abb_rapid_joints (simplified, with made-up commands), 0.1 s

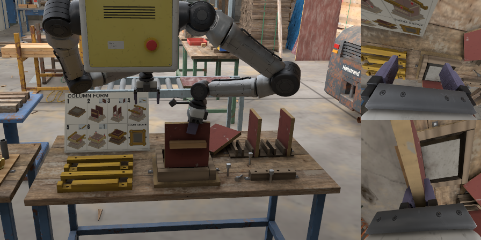R joints -19 60 -45 140 26 -70 -27, 137 -229 237, 0 21 -98, 100 0 0, 18. L joints 41 5 -67 86 40 -98 66, 446 -52 266, 0 0 -100, 0 -100 0, 94. Torso joints 591. Camera -1282 -38 826, 93 -10 -36, -10 -100 2
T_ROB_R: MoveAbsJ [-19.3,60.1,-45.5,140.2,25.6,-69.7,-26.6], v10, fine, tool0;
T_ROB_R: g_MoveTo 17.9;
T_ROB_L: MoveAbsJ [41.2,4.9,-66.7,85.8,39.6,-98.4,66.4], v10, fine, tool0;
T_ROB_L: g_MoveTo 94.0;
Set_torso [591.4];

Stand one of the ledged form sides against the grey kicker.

T_ROB_R: MoveAbsJ [-19.2,59.8,-45.7,139.3,25.6,-69.1,-27.0], v40, fine, tool0;
T_ROB_R: g_MoveTo 0.0;
